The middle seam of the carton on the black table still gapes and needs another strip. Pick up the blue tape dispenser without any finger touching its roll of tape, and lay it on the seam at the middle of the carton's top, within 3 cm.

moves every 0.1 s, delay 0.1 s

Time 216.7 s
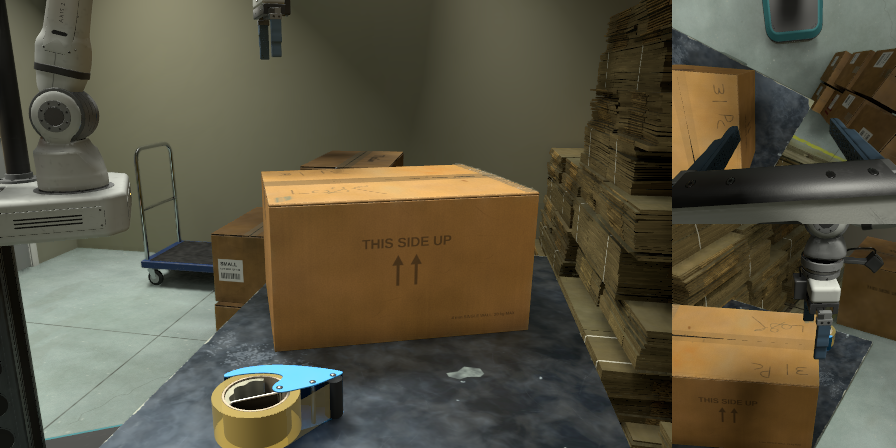C515 R467487563499600500468500595110e374417555

hold
R499501496
R497503489
R495507480500499500500
R494510472500498500500
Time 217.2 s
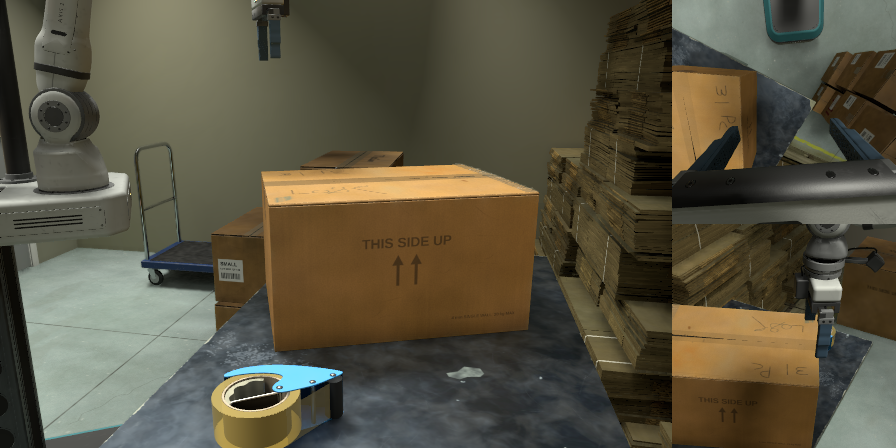C515 R466488560499600500468500595110e374417555

R493513463
R492516455500499500500
R493518451500498500500
R495519450499498500500
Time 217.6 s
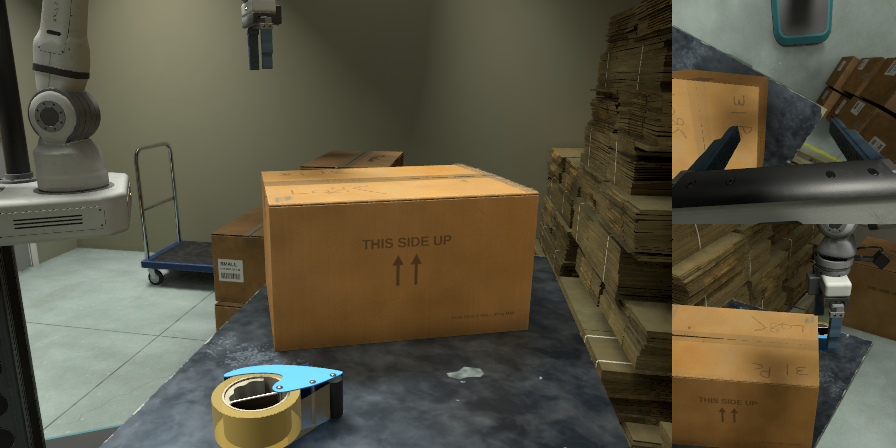C515 R463495543499600501465499594110e372417552

R496520450499498500500
R496521450
R497521450499499500500
R498521451499498500500
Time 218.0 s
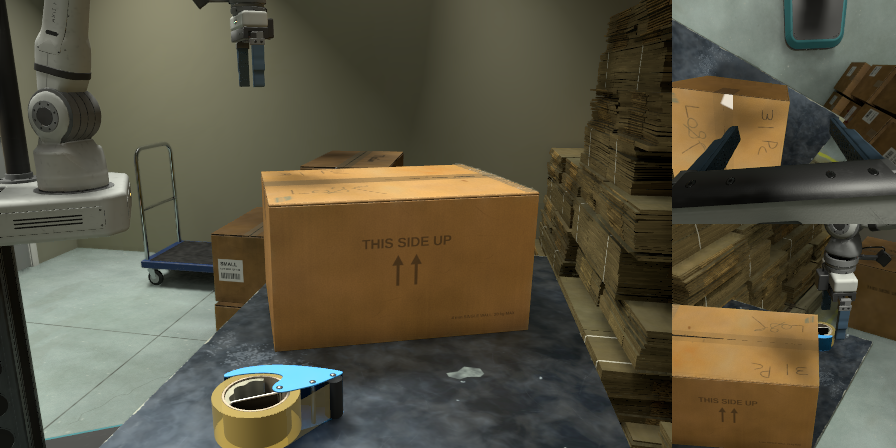C515 R462503522499600501463499593110e375417548

R500521451
R500522451499498500500
R501523451
R502523452499498500500
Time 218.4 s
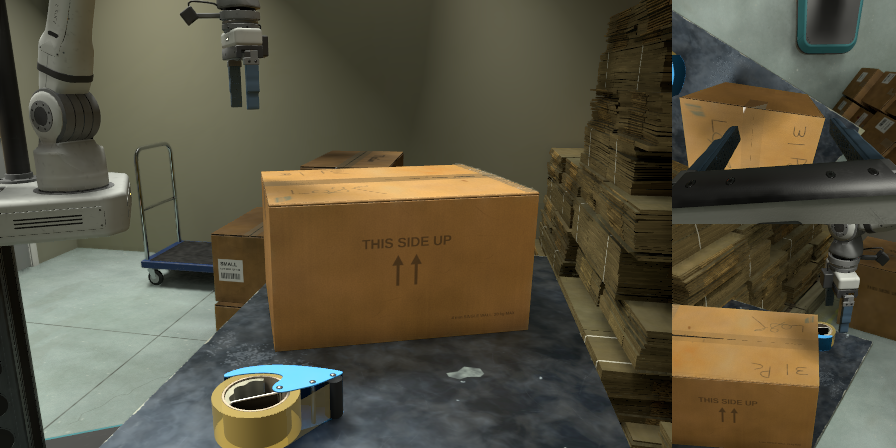C515 R461512503499600500461499592110e382420541

R502523452
R502523452500499500500
R503524452500498500500
R503525452
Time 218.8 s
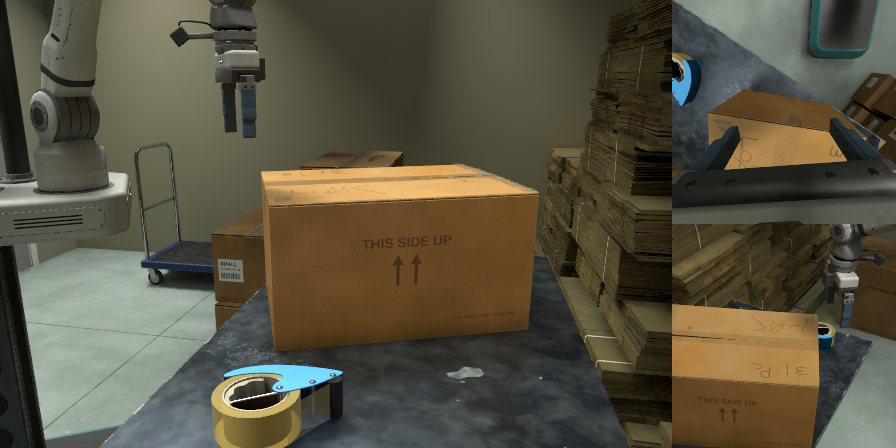C515 R462523480499600501458499591110e391425530

R504525452499498499500
R504525453499498499460
R504526454499499500460
R505527454499499500460
